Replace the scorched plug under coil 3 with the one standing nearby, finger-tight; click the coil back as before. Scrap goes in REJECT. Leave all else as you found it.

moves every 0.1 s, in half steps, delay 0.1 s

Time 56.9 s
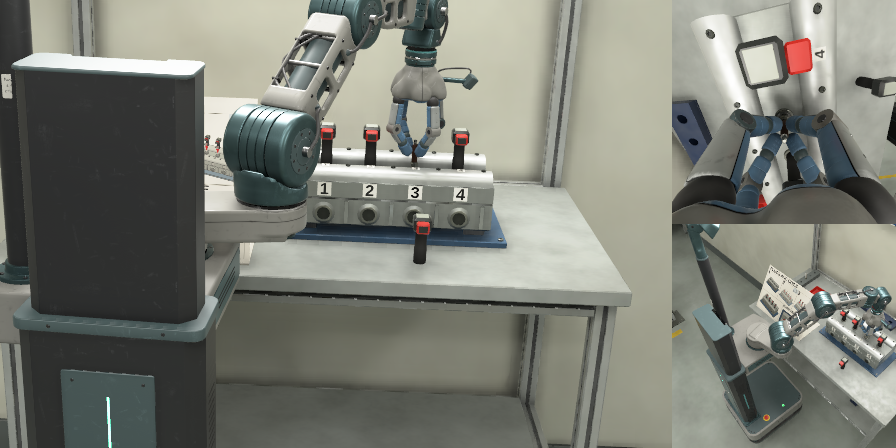C520 R543626715500600500414500450015t500483657i517500657m500517657r483500657e506557654

R501492502500608500500t500499500
R502494499500612500500t500499500
R500498500500612500500
R498498501500612500500
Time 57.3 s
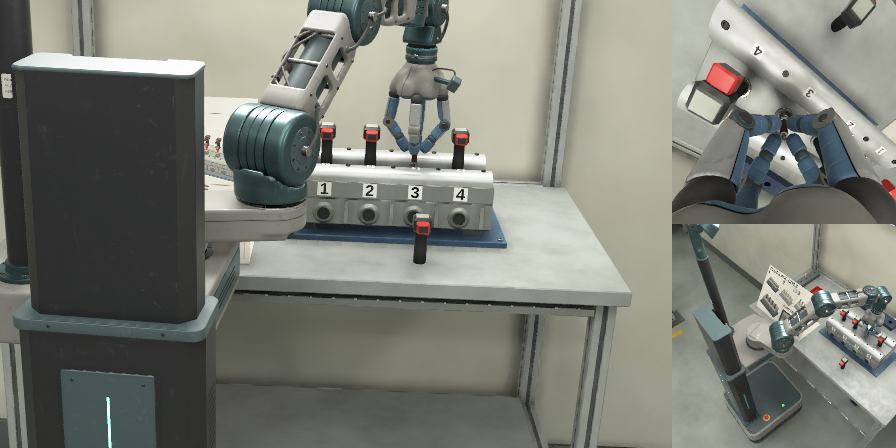C520 R543624715500600500403500526017t500482657i518500657m500518657r481500657e506555654

R500500500500612500500e498498501
R500500500500612500500
R499500498500612500500
R500500500500612500500
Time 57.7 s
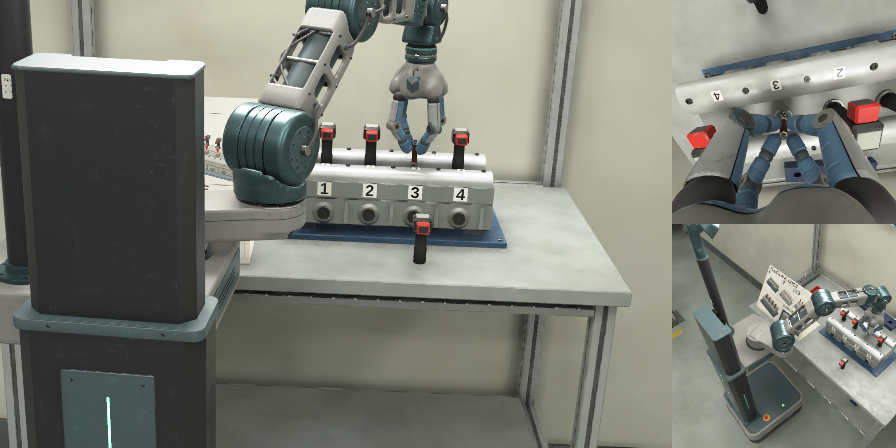C520 R543624715500600500455500589017t500482657i518500657m500518657r481500657e505554654

R500500500500612500500
R500498500500612500500
R500498500501612502500e503498501
R500500500501612502500
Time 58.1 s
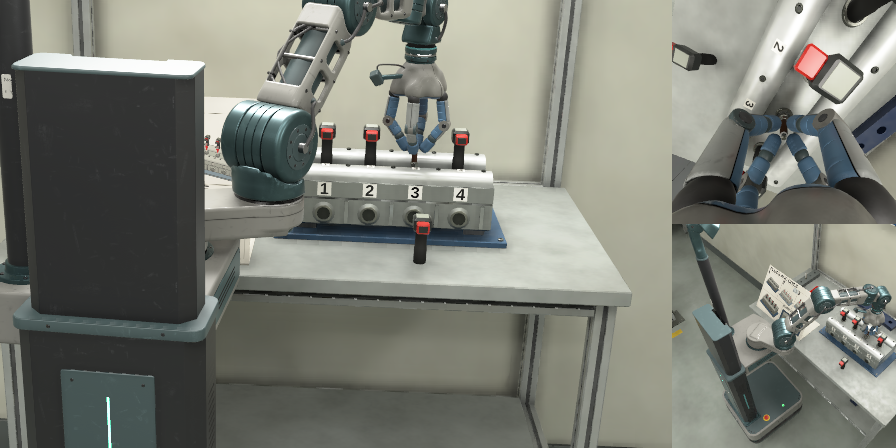C520 R543624715500600500536500593018t500482657i518500657m500518657r481500657e503552655

R501502497500612500500
R498500501500612500500
R498498501500612500500
R502500499500612500500e499498503
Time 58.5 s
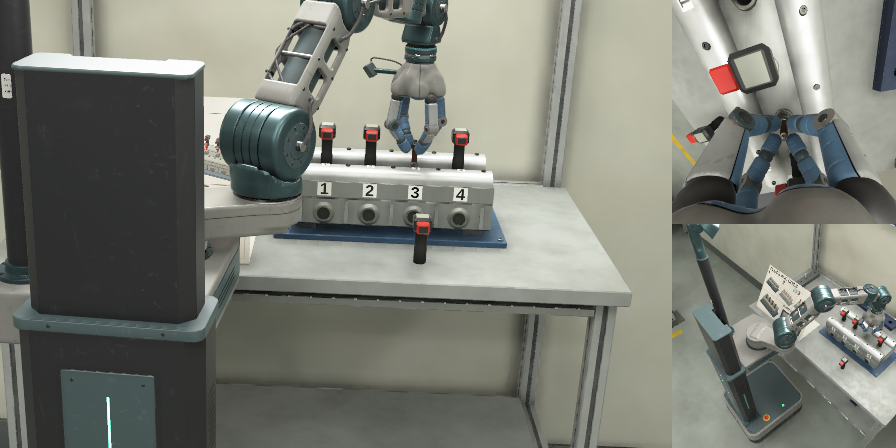C520 R543624715500600500593500536018t500482657i518500657m500518657r481500657e503551656

R500500500500612500500
R500500500500612500500
R498500501500612500500
R500500500500612500500
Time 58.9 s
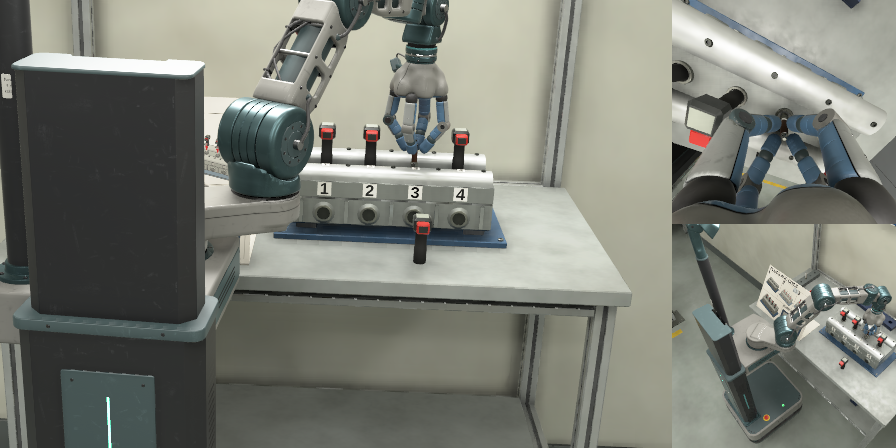C520 R543624715500600500589500455018t500482657i518500657m500518657r481500657e502550657

R500500500500612500500e497496503
R500504500500612500500
R500506500500610500500
R500506500499604498500
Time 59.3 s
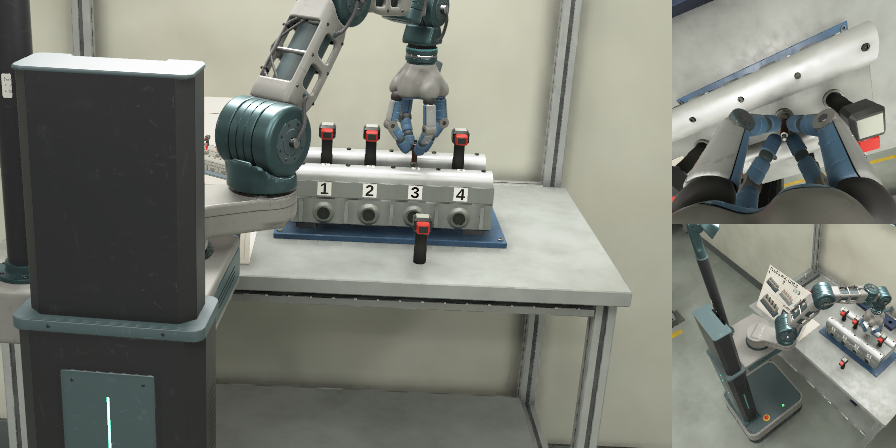C520 R543625715499600500527500404018t500482657i518500657m500518657r481500657e501549658

R498504501499566498500
R500502500500524500500
hold
hold
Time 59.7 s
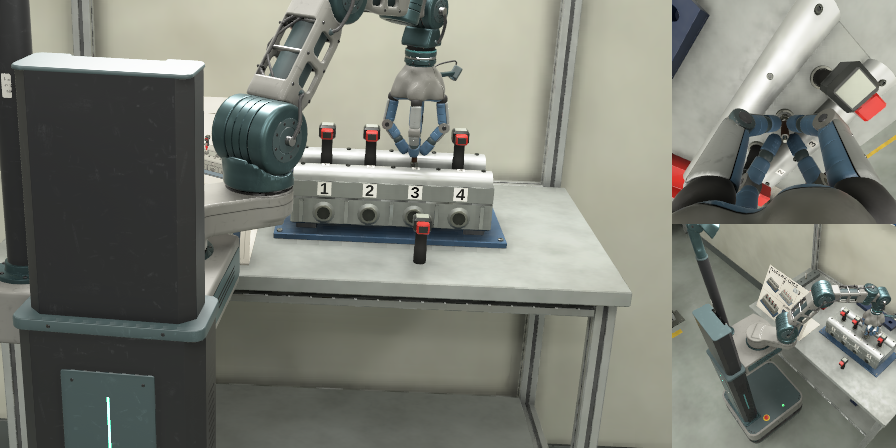C520 R543626715500600500487500401018t500482657i518500657m500518657r481500657e500548659

Rt500504500i496500500m500496500r504500500
hold
Rt500504500i496500500m500496500
Rt500505500i496500500m500495500r504500500
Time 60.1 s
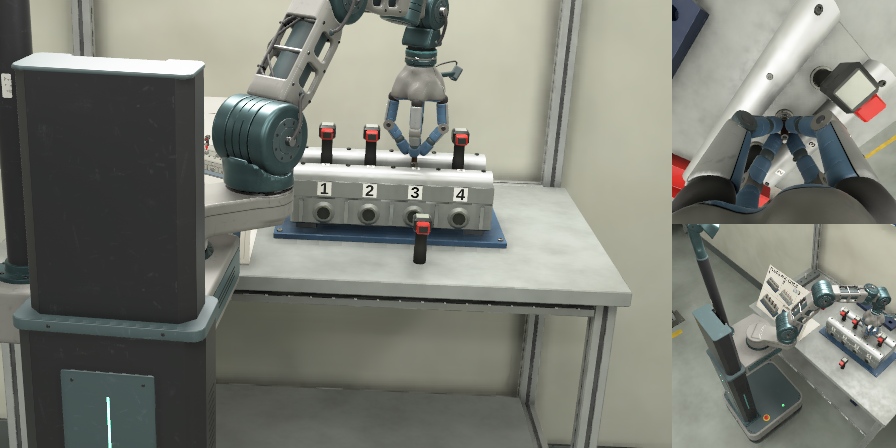C520 R543626715500600500487500401011t500485657i515500657m500515657r484500657e500548659

Ri496500500r504500500
Ri501500500m500500501
R500500500500492500500t500501499i499500499m500499499r499500500
R500500500500454500500t500512493i482500489m500481489r516500490e506504494
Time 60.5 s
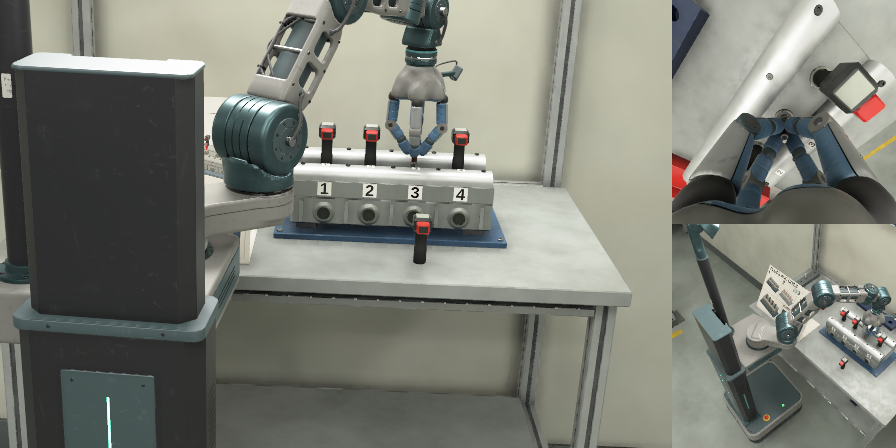C520 R543626715500600500488500401007t500487658i514500658m500514658r487500658e500548659

R500500500500412500500t500522486i466500477m500466476r531500478
R500498500500392500500t500523485i466500476m500465474r533500476
R500498500500388500500t500525482i464500472m500462470r535500472
R500498500500388500500t500527480i461500467m500459465r538500468
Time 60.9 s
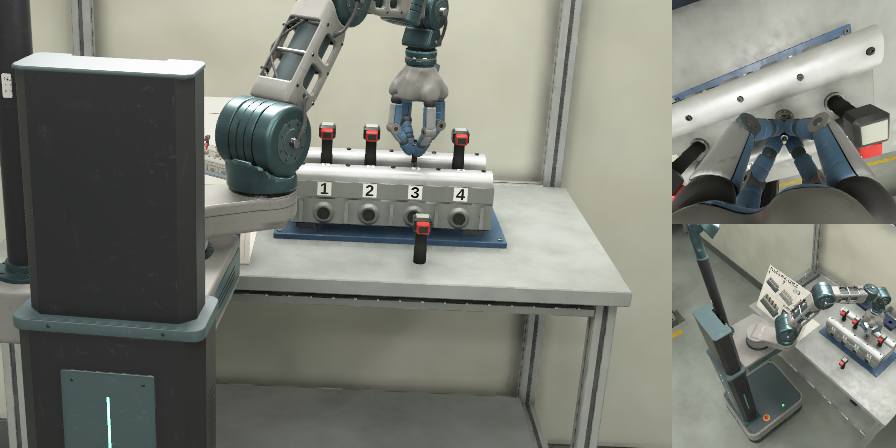C520 R543626715500600500550500413003t500489656i511500656m500512657r489500656e501549658

R500498500500388500500t500528479i460500465m500458463r539500466e509510489
R500496500500388500500
R500496500501388502500t500528480i460500466
R500498500501388502500
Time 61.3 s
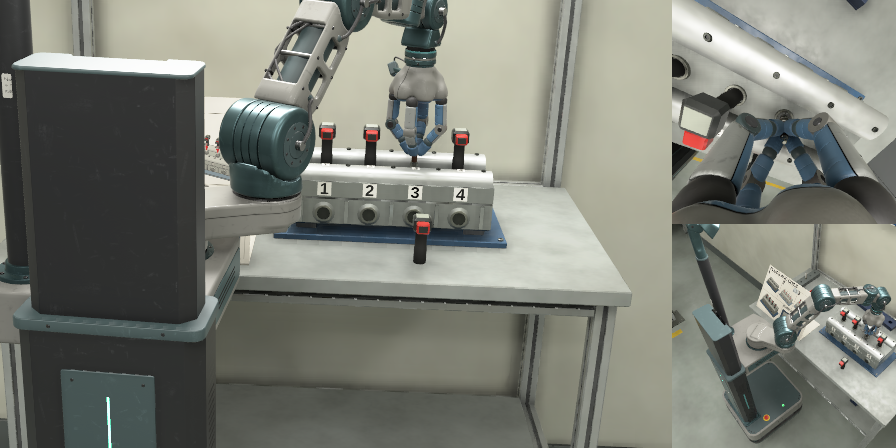C520 R543626715500600500598500479003t500490656i511500656m500511657r489500656e502550657

R500498500500388500500
R500498500500388500500
R500496500500388500500
R500496500500388500500e506510494
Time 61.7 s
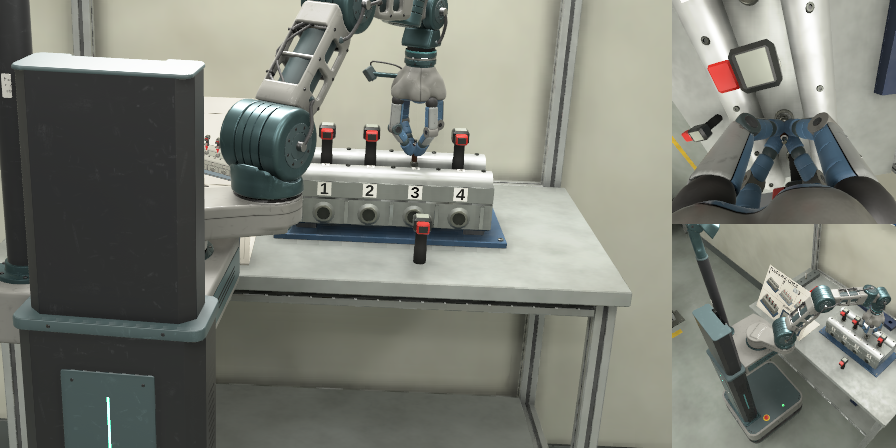C520 R543626715500600500581500558003t500490656i511500656m500511657r489500656e503551656

R500498500500388500500
R501498502500388500500
R501498502500388500500
R500498500500388500500
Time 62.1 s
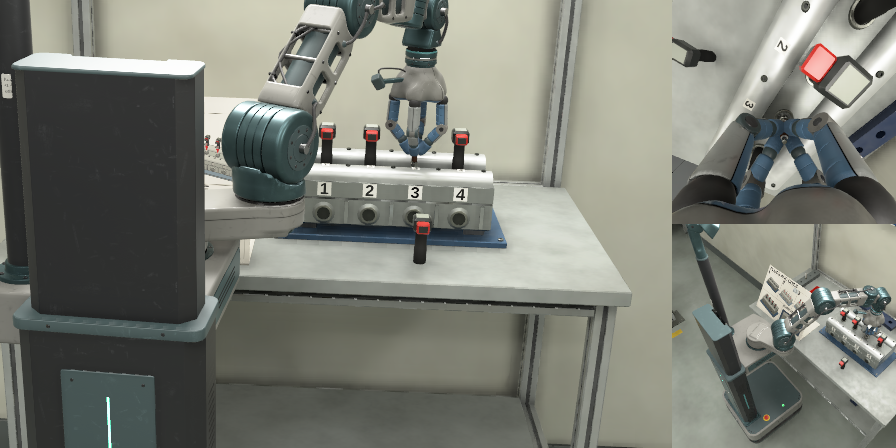C520 R543626715500600500512500599002t500490656i511500656m500511657r489500656e504553655

R498498501500388500500
R498498501500388500500e506510498
R498498501499388498500
R498498501499388498500
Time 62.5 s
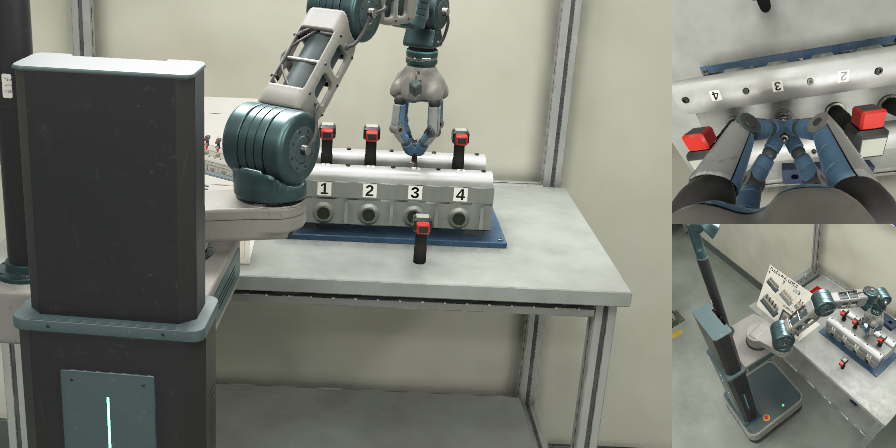C520 R543626715500600500434499575002t500490656i511500656m500511657r489500656e505554654

R498498501500388500500
R498498501500388500500e504510499
R498498501500388500500
R500498500500388500500
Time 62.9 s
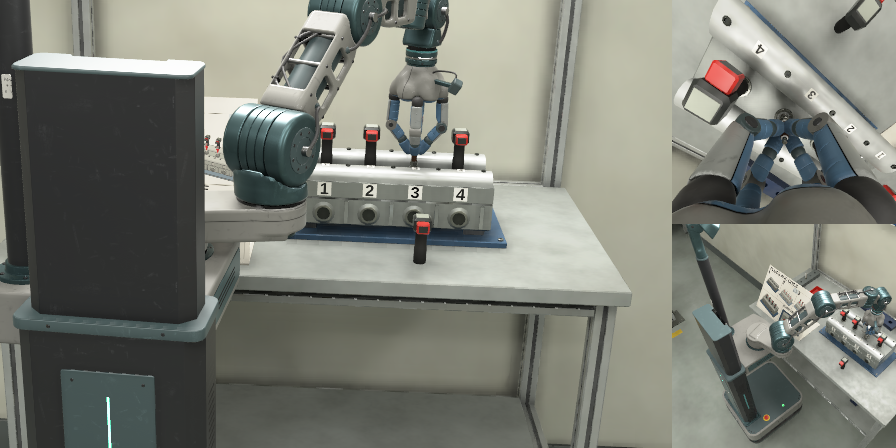C520 R543626715500600500400500502002t500490656i511500656m500511657r489500656e506556654

R500498500500394500500
R500496500500434500500
R500494500500476500500
hold
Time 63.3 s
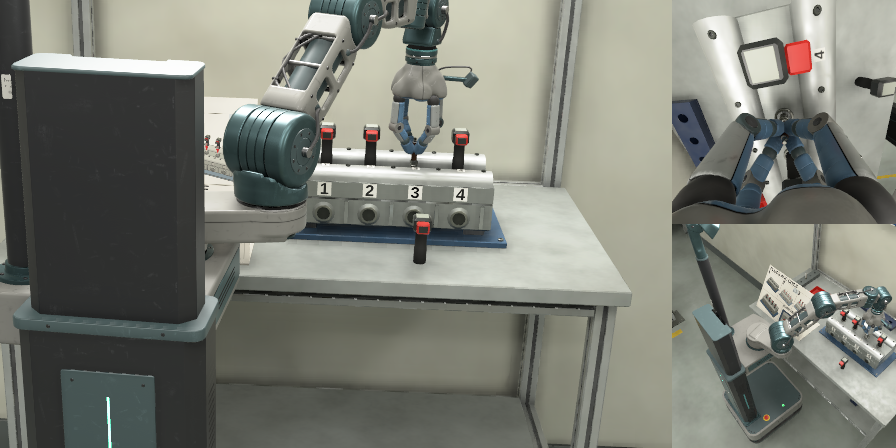C520 R543625715500600500417499444002t500490656i511500656m500511657r489500656e506557654

Rt500523484i465500473m500463469r534500473
Rt500519488i470500479m500467476r529500479
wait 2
Re496490501
Re491478505
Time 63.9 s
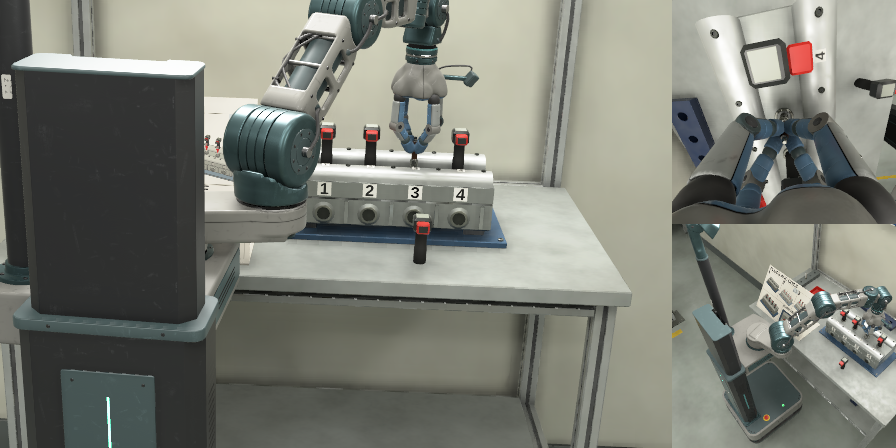C520 R543625715500600500417500444003t500489656i511500656m500512657r489500656e506557654

Re486472509
Re485474511
Re483478512
Re482480515
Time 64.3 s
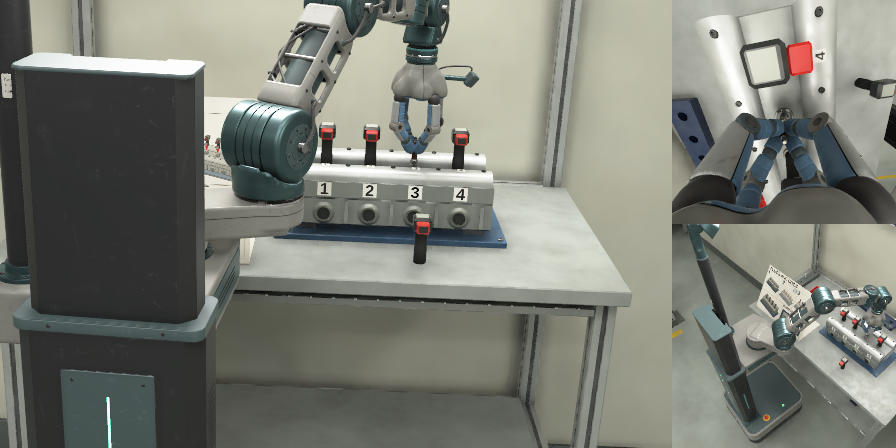C520 R543625715499600500417499444003t500489656i511500656m500512657r489500656e504552655

Re480482515
Re482486515
hold
hold
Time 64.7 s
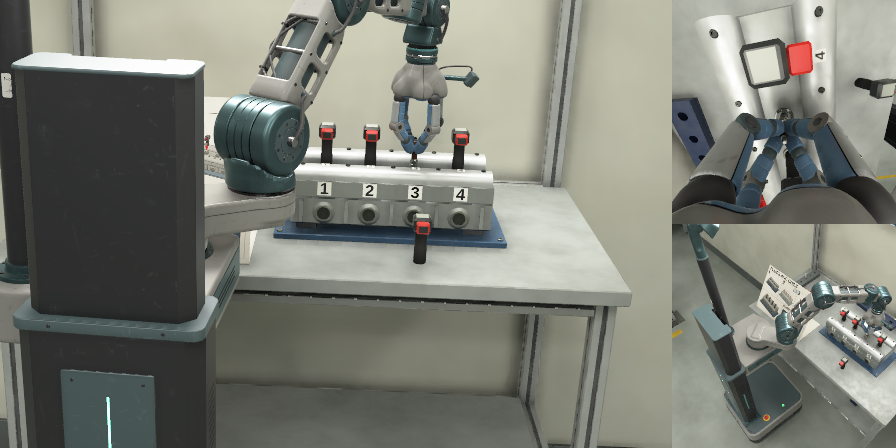C520 R543625715499600500417499444003t500489656i511500656m500512657r489500656e500548659

hold
R500480500
R500462500
R498446501500504500500
